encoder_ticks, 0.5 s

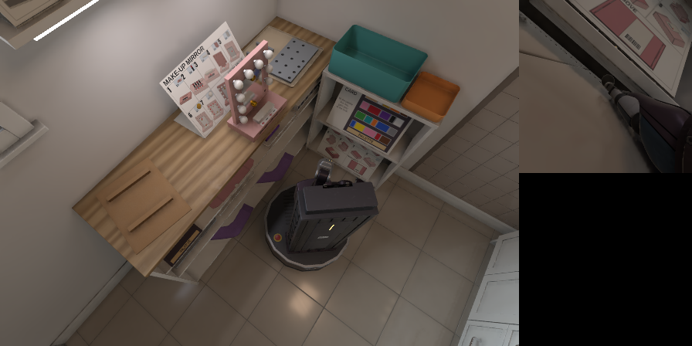R joints -2 41 -45 52 114 45 -26, 346 -466 -43, 40 -28 -87, 65 -59 48, 25, tips 47 87 63, 23 120 82, 3 128 85, -15 122 82, -33 102 74. Torso joints 32. Base. Camera -403 258 1817, 43 0 -90, -7 -100 -4
2024,2515,1536,2639,3348,2557,1751,25,47,87,63,23,120,82,3,128,85,-15,122,82,-33,102,74,32,0,0,2048

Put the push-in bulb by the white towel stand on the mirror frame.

2057,2502,1528,2582,3314,2537,1790,25,47,87,62,23,122,80,3,128,85,-14,121,83,-34,104,70,31,0,0,2048
